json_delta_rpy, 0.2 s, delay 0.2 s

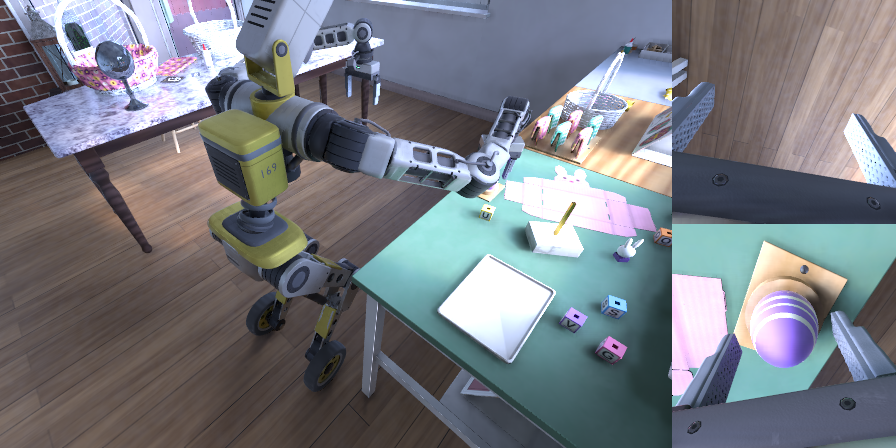R 528 -399 62, 0 0 -100, -53 85 1, 76. L 505 99 194, 0 0 -100, 0 100 0, 110. Base. Camera -409 -605 652, 53 50 -69, 66 -75 -4

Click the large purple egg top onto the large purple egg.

{"right": {"position": {"x": 0.5, "y": -0.2, "z": 33.7}, "grip": 0.87}}
